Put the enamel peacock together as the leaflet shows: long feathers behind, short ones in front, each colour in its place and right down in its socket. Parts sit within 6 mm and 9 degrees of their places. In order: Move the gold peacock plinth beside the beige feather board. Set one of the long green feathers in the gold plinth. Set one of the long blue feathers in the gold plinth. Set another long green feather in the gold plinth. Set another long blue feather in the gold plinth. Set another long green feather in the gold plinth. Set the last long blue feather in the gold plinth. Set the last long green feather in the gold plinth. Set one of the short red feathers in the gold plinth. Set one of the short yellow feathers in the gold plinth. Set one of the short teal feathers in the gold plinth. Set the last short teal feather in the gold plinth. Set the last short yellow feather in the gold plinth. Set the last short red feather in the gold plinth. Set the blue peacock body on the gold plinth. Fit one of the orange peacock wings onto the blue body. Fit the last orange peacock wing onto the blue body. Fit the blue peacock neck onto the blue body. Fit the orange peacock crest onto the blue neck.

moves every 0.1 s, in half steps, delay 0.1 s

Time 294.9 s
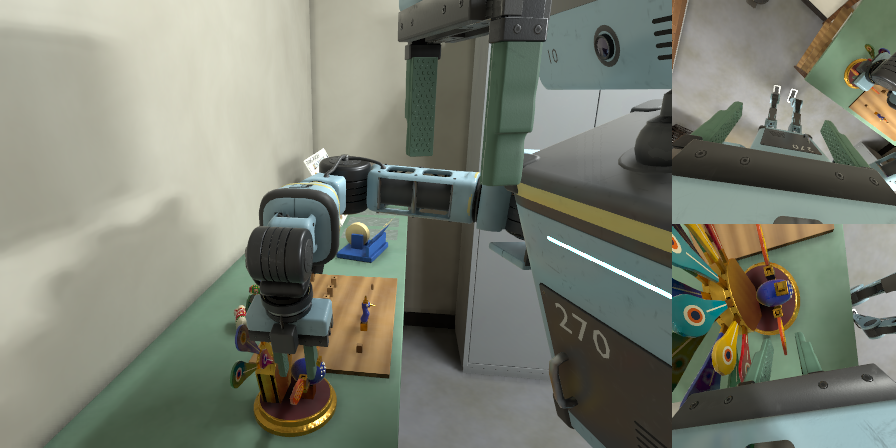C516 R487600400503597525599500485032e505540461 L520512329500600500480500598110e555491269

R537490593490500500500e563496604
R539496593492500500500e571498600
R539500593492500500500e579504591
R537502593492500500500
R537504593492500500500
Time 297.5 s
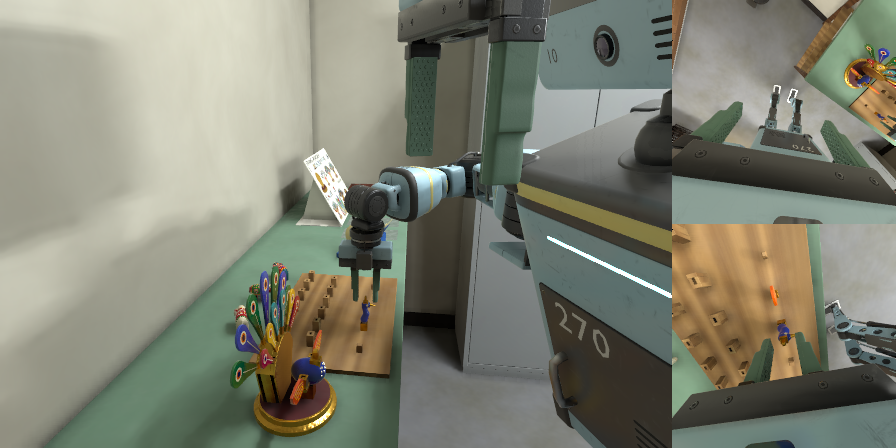C516 R516610476500600500599500486032e584547513 L520512329500600500480500598110e555491269

R500500500500500500468
hold
hold
hold
hold
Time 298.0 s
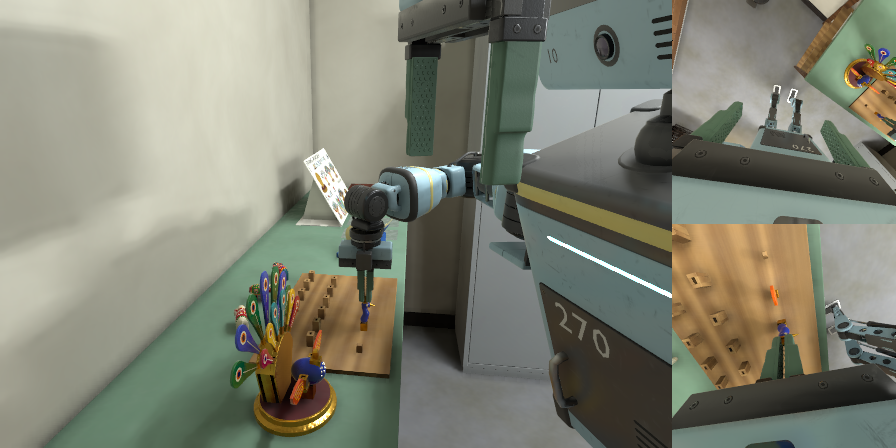C516 R516610476500600500599500486004e584547513 L520512329500600500480500598110e555491269

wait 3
R500480500
R498458496
R491440480
R485434458
R476444437
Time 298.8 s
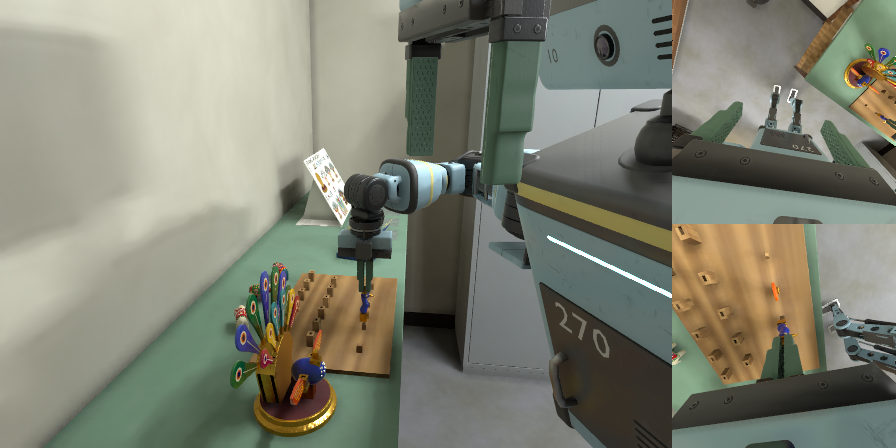C516 R515602475500600500599500486004e583547513 L521512329500600500480500598110e555491269

R467460419
R465468411
R465468411500502500500
R465466413
R465466413e403478463
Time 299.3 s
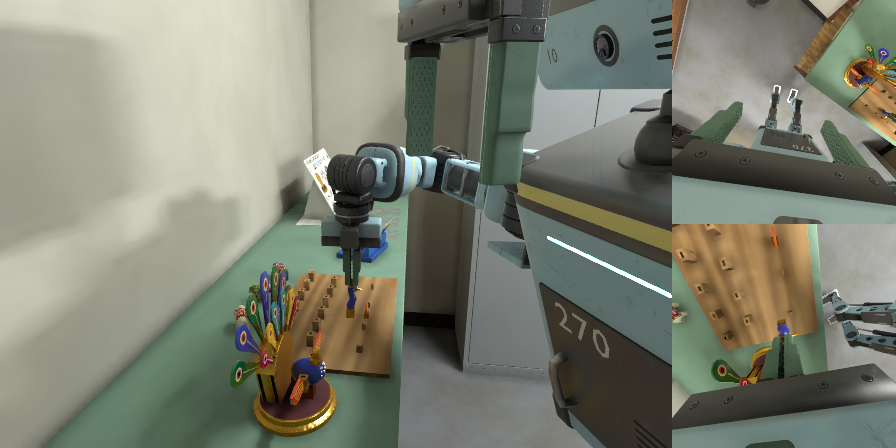C516 R507590453500600501599500485004e559544510 L520512329500600500480500598110e555491269

R465466411e407474457
R465466413e412472451
R465466411e414472443
R467468413e422472438
R472482425
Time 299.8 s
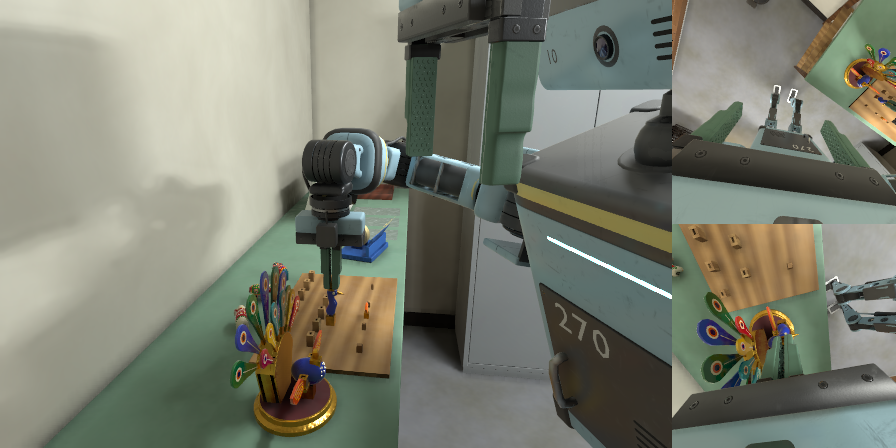C516 R497580429500600501599500485004e533537497 L520512329500600500480500598110e555491269

R476496441
R485516466
R494526486
R500520498
hold
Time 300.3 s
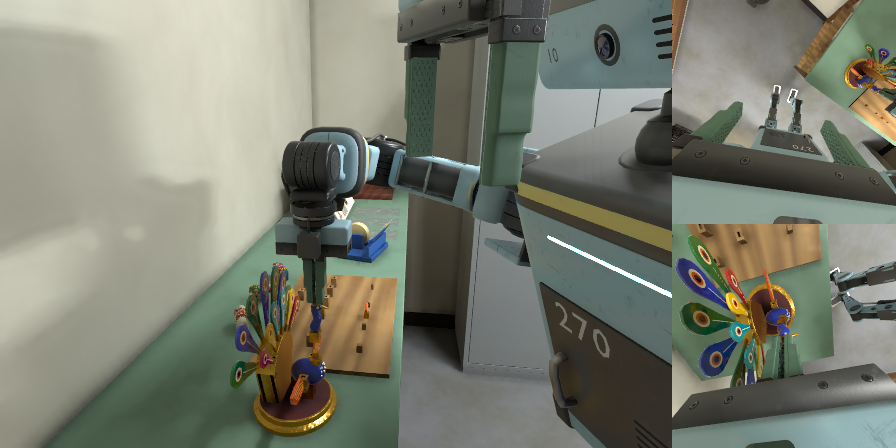C516 R492581415500600500599500485004e522535487 L520512329500600500480500598110e555491269

hold
hold
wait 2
R500502500500502500500
R500504500
R500506498
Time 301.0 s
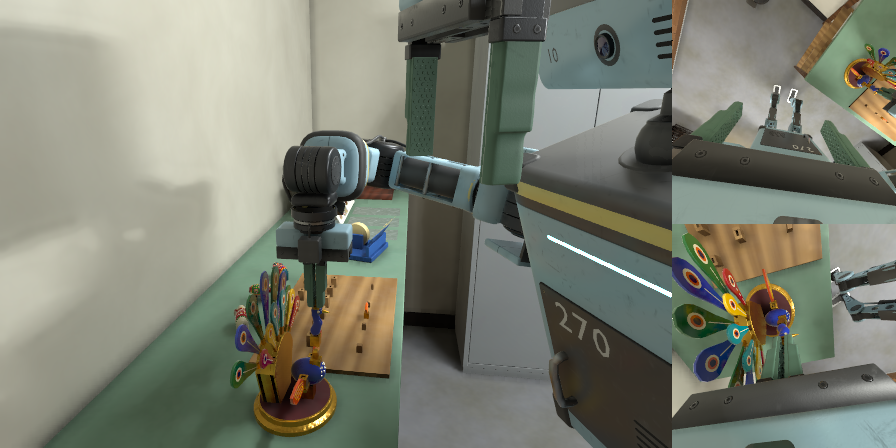C516 R492582416499600500599501484004e522535487 L520512329500600500480500598110e555491269

R498508498
R500508498
R500510500
R500512500
R500512500
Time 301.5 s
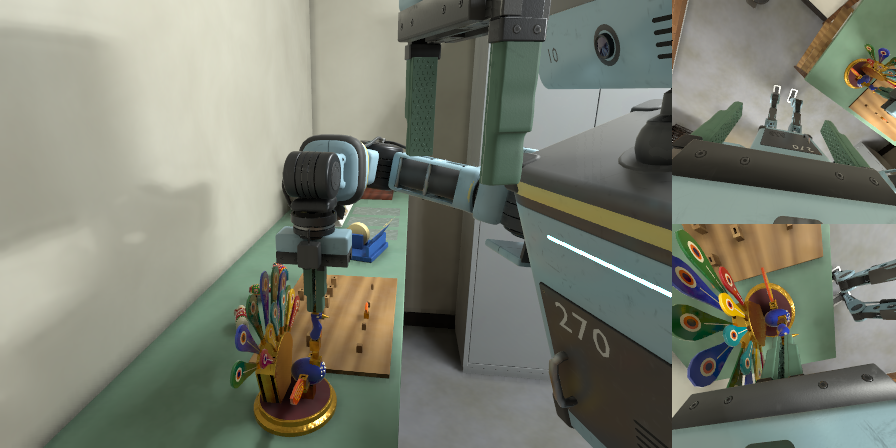C516 R492584415499600500599501484004e522536487 L520512329500600500480500598110e555491269

R500510500
R500510500
R500512500
R500512500
R500512500
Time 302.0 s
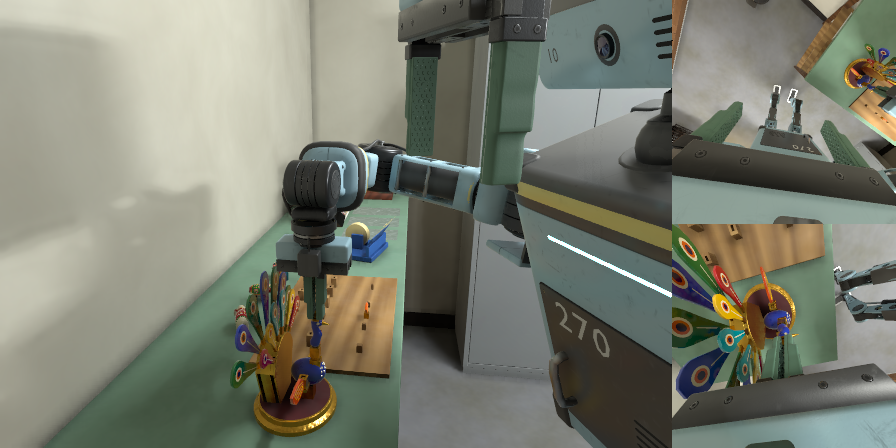C516 R492587415499600500599501484004e522538487 L520512329500600500480500598110e555491269

R500512500
R500500500
hold
hold
hold
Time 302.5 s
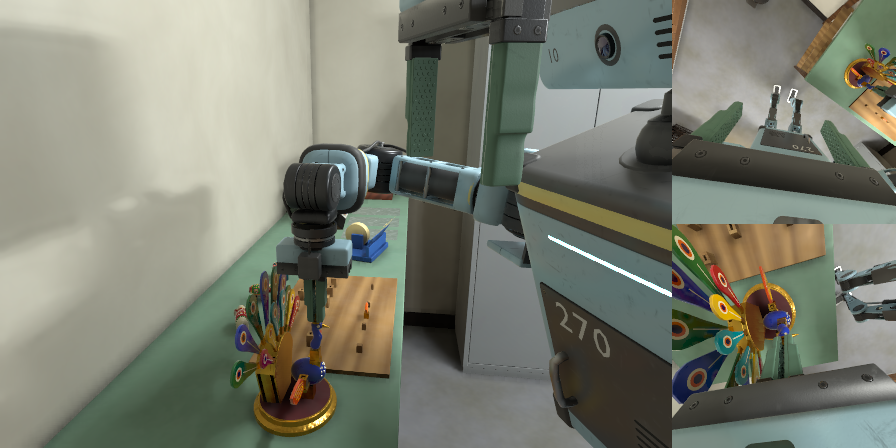C516 R492588415500600500599501484004e522538487 L520512329500600500480500598110e555491269

hold
hold
R500500500500500500522
hold
hold
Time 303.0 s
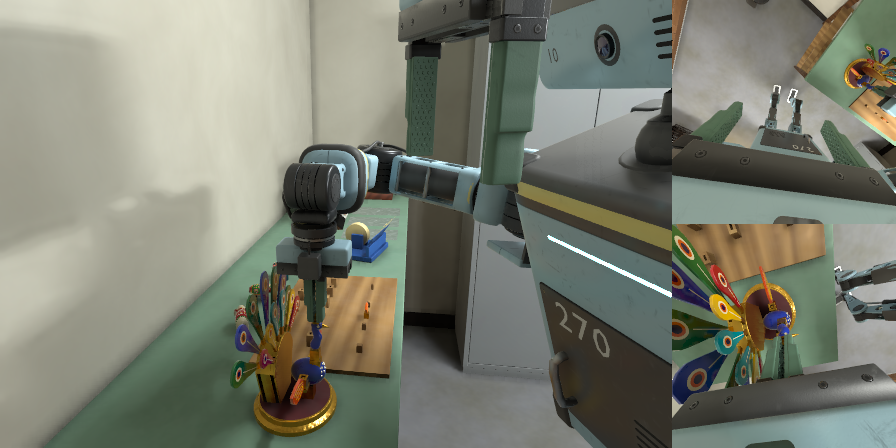C516 R492588415499600500599501484007e522538487 L520512329500600500480500598110e555491269

hold
hold
hold
R502480504
R504462514500500500506
R515478544
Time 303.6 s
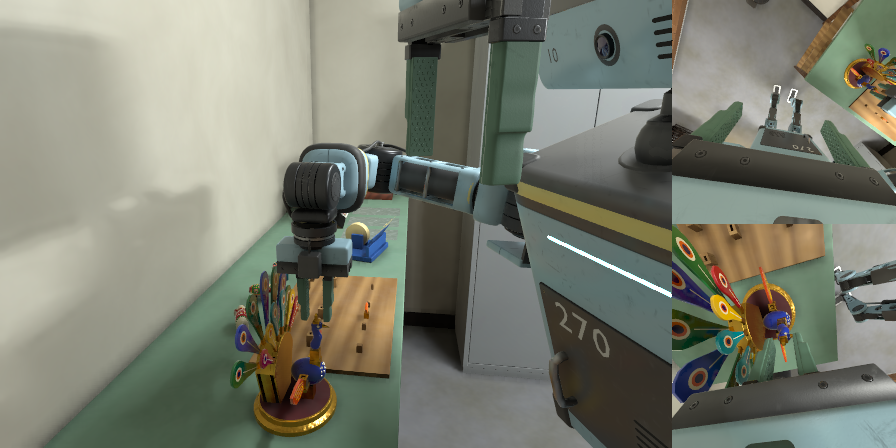C516 R492586415499600500599501484026e522538487 L520512329500600500480500598110e555491269

R524506573
R531528589
R531540593
R531544591
R531544591
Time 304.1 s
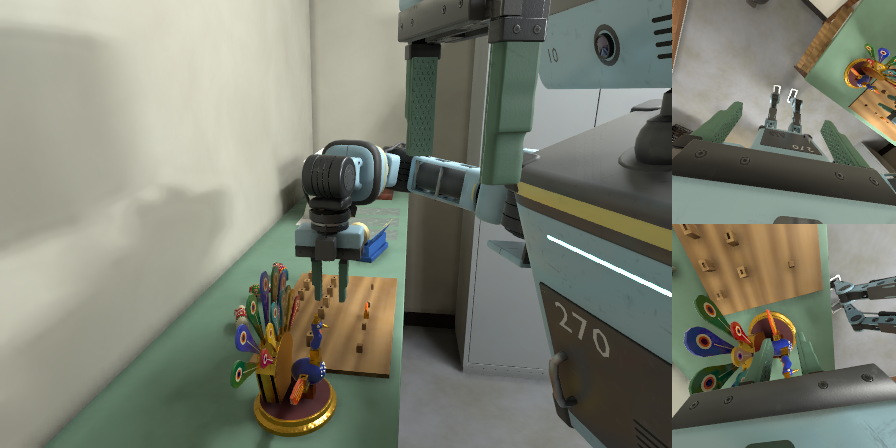C516 R498589434499600500599501484032e539541501 L520512329500600500480500598110e555491269

R531544591
R531544593500498500500
R531542591
R531544591
R531544589e584508513
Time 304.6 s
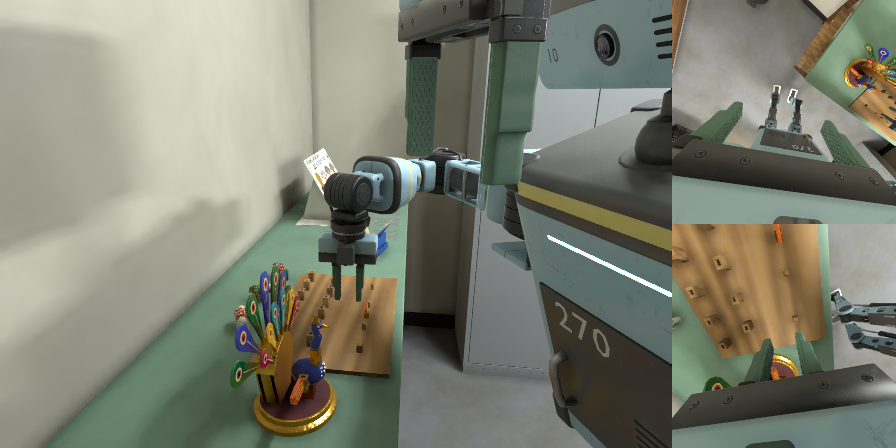C516 R507601460500600499599500485032e566545511 L520512329500600500480500598110e555491269

R531544591e582510507
R529542589e574502504
R529540585e564500500
R522528565
R515522546
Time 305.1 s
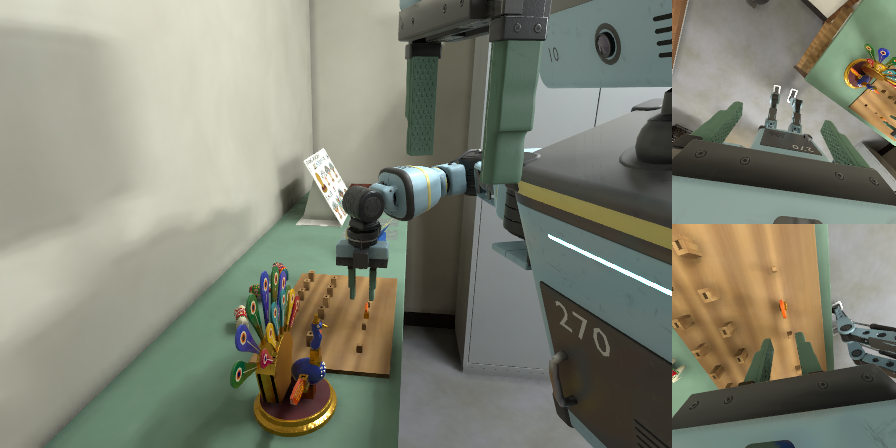C516 R515612484500600499599500485032e587546513 L521512329500600500480500598110e555491269

R507508522
hold
R500500500
hold
hold
R500516498500498500500
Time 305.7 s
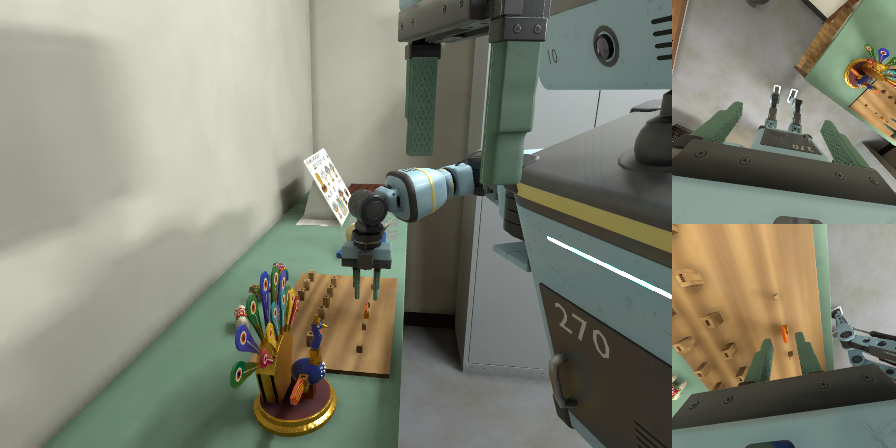C516 R517615490500600500599500485032e590545513 L520512329500600500480500598110e555491269

R500532498
R500536498
R500532500
R500518500
hold
